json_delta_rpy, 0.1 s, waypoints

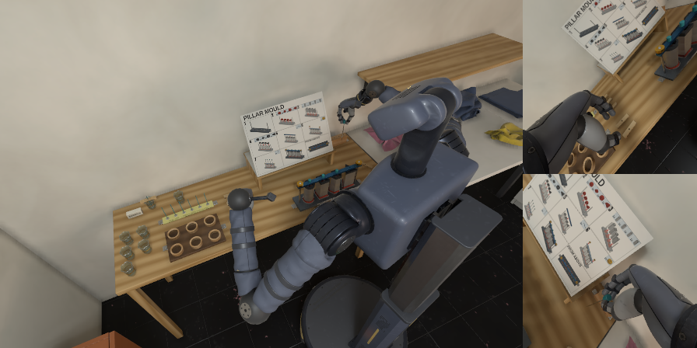R 559 -360 265, 0 -1 -100, 97 24 0, 6, tips 15 35 124, 24 56 126, 6 56 125, -10 41 57, -21 41 52. L 430 268 217, 0 0 -100, -87 50 0, 31, tips 16 -24 124, 24 -70 125, 7 -70 125, -10 -40 66, -22 -39 59. Base. Camera -176 536 1097, 60 -34 -72, -56 -83 -8

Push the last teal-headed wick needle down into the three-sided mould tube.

{"right": {"position": {"x": -55.1, "y": 35.4, "z": 17.9}, "rotation": {"roll": 0.5, "pitch": 0.1, "yaw": 12.3}, "grip": 0.00, "thumb": {"thumb_x": 0.1, "thumb_y": 8.2, "thumb_z": -2.5}, "index": {"index_x": -0.9, "index_y": -4.5, "index_z": -1.1}, "middle": {"middle_x": -0.1, "middle_y": -4.0, "middle_z": -1.8}, "ring": {"ring_x": -1.0, "ring_y": 1.0, "ring_z": -1.0}, "little": {"little_x": 0.3, "little_y": 0.2, "little_z": -0.2}}, "left": {"position": {"x": -0.6, "y": 1.0, "z": -0.4}, "grip": 0.31, "thumb": {"thumb_x": -0.1, "thumb_y": -0.1, "thumb_z": 0.0}, "index": {"index_x": 0.0, "index_y": 0.2, "index_z": 0.0}, "ring": {"ring_x": -0.1, "ring_y": -0.2, "ring_z": -0.6}, "little": {"little_x": 0.2, "little_y": 0.0, "little_z": 0.1}}}
